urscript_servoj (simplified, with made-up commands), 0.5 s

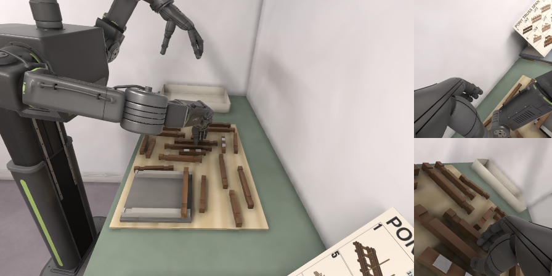R joints 83 -1 -110 73 112 -36 -37, 448 170 52, 0 0 -100, -13 99 0, 21, tips 13 23 104, 18 56 106, 3 57 105, -11 57 102, -23 58 92. L joints 153 23 -112 114 108 -71 84, 411 19 428, 0 0 -100, -100 0 0, 81, tips 13 10 103, 18 -89 104, 3 -90 105, -11 -90 102, -24 -88 86. Torso joints 775. Base. Camera 557 -619 556, -7 85 -52, 99 13 8
right: servoj([1.4473, -0.0115, -1.9280, 1.2760, 1.9498, -0.6229, -0.6486])
right: rq_move(188)
right: set_thumb([0.013, 0.023, 0.104])
right: set_index([0.018, 0.056, 0.106])
right: set_middle([0.003, 0.057, 0.105])
right: set_ring([-0.011, 0.057, 0.102])
right: set_little([-0.023, 0.058, 0.092])
left: servoj([2.6752, 0.3948, -1.9586, 1.9984, 1.8897, -1.2317, 1.4660])
left: rq_move(0)
left: set_thumb([0.013, 0.010, 0.103])
left: set_index([0.018, -0.089, 0.104])
left: set_middle([0.003, -0.090, 0.105])
left: set_ring([-0.011, -0.090, 0.102])
left: set_little([-0.024, -0.088, 0.086])
set_torso([0.775])
set_base([0.000, 0.000, 0.0000])

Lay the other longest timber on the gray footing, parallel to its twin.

right: servoj([1.3825, -0.0226, -1.9295, 1.2213, 1.9337, -0.6138, -0.6945])
right: rq_move(220)
right: set_thumb([0.013, 0.027, 0.104])
right: set_index([0.018, 0.050, 0.105])
right: set_middle([0.003, 0.051, 0.105])
right: set_ring([-0.011, 0.049, 0.102])
right: set_little([-0.023, 0.051, 0.092])
